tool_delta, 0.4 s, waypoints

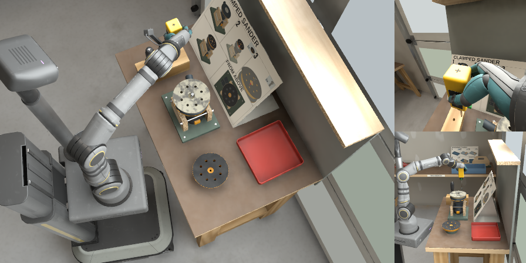R -57 1274 771, -30 68 67, 92 1 40, 36, tips 11 13 104, 17 61 105, 4 62 106. Base. Camera 1586, 1 95 32, 100 -1 0

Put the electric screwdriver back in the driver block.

R488504565501500499485t506533489i500478493m500487496 B500500500
